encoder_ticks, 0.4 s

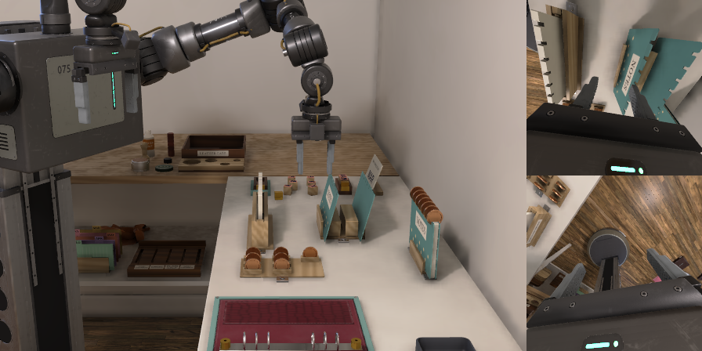R joints 135 28 -90 131 -77 44 -162, 352 -160 343, 0 0 -100, 0 -100 0, 110. L joints 117 33 -125 99 -67 20 -86, 546 292 153, 0 0 -100, 85 52 0, 56. Torso joints 689. Camera 1223 -1036 570, -50 82 -28, 85 52 0
3586,2366,1024,3536,1168,2545,204,110,3381,2419,621,3172,1285,2270,1075,56,689

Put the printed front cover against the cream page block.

3586,2366,1024,3536,1168,2545,204,110,3374,2413,608,3119,1285,2281,1030,56,689
